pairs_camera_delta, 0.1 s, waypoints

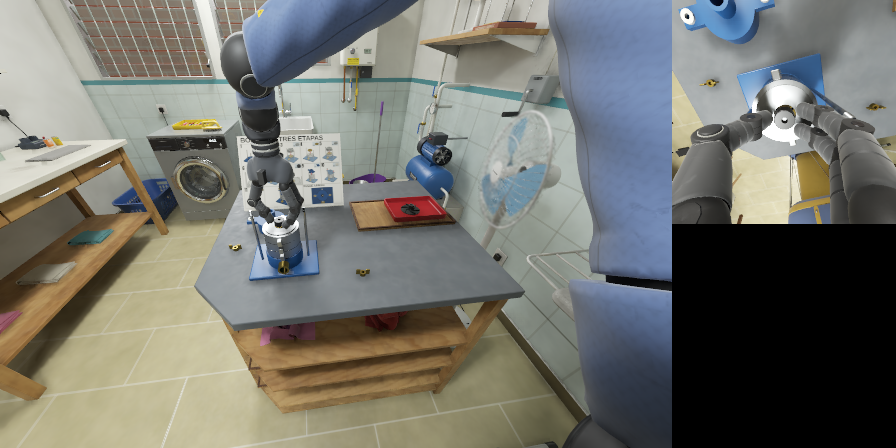R -157 -17 612, 0 81 59, 99 10 -14, 29, tips 0 -26 176, 15 25 178, -15 25 178. Base. Head -12 36. Camera 507, 0 -81 -58

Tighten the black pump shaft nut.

position x=+0 y=+1 z=+1 rotation rx=-0.1 ry=-29.0 rz=-21.0 grip=-1 thumb thumb_x=+0 thumb_y=+0 thumb_z=+0 index index_x=+0 index_y=-1 index_z=+0 middle middle_x=+0 middle_y=-1 middle_z=+0 | base forward=+0 left=+0 turn_left=+0.0 | head pan=+0.9 tilt=-0.1
